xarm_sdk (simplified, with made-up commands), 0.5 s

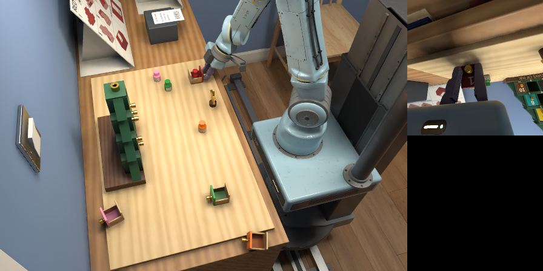R 309 -257 833, 47 -2 -88, 4 100 1, 24. Camera 552 618 1678, -16 -59 -79, -97 25 0
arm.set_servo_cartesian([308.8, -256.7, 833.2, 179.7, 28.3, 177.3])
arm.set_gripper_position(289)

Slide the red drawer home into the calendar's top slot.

arm.set_servo_cartesian([308.5, -261.8, 831.2, 179.7, 28.3, 177.3])
arm.set_gripper_position(186)
